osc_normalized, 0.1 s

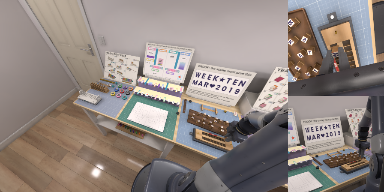R 410 -229 68, 1 -1 -100, -100 4 -1, 14. Base. Camera 16 181 686, 65 24 -72, 35 -94 0

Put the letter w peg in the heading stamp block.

[0.007, 0.002, -0.008, 0.000, 0.001, 0.007, 0.99, 0.000, 0.000, 0.000]
